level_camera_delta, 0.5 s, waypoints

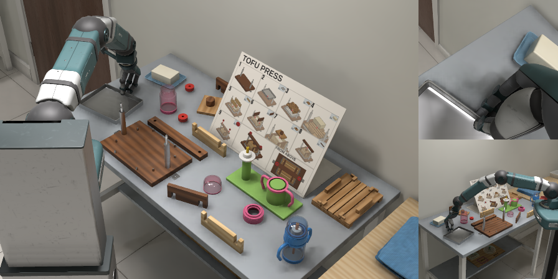R -299 1318 1825, -33 92 -22, 52 37 77, 0, tips 15 39 124, 20 51 125, 5 53 125. Base. Camera 2137, 1 65 76, 100 -1 0

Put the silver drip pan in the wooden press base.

R502442482500499500500t504531484i499480490m500490495 B500500500
